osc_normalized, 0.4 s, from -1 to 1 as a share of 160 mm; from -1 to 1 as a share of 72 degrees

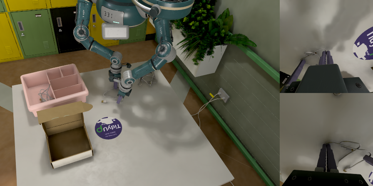R 169 47 765, -1 -1 -100, 73 68 -2, 3. L 283 126 785, -5 -24 -97, 99 10 -8, 3. Camera 1058 471 1762, -66 -19 -72, -38 92 10

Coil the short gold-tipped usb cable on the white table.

[-0.026, -0.012, -0.007, 0.000, -0.002, 0.000, 0.66, -0.027, -0.019, -0.027, 0.000, 0.000, -0.013, 0.65]
